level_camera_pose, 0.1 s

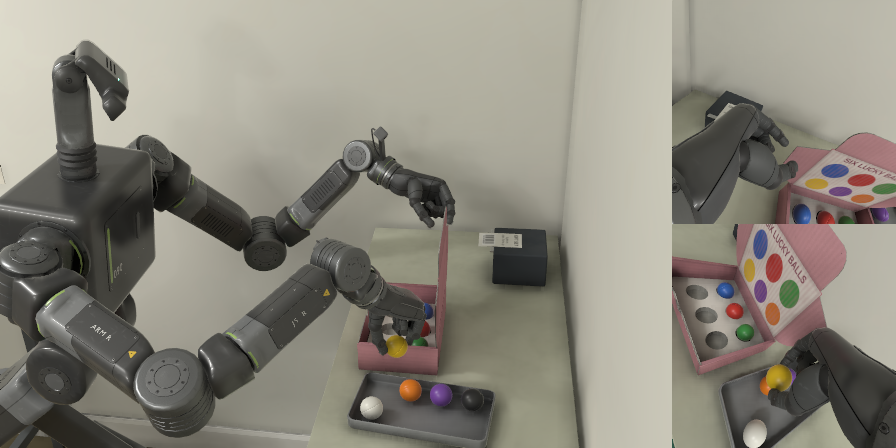R 61 813 1124, -1 100 3, 90 -1 44, 20, tips 15 22 125, 15 71 125, 6 44 64, -10 41 57, -22 41 52. L 169 751 1446, 22 50 -84, -97 0 -25, 12, tips 15 -28 124, 15 -66 126, 7 -43 74, -10 -40 66, -21 -39 59. Base. Camera 1727, -2 46 89, 100 5 0
R515703531499600503590499544020t500500500i500500500m500500500r500500500l500500500 L542688611522550416403500475012t500500500i500500500m500500500r500500500l500500500 B500500500

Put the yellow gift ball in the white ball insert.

R513704545498600503589500545005t501509498i501492499r499501499l500501499 Lt500501501m500500499
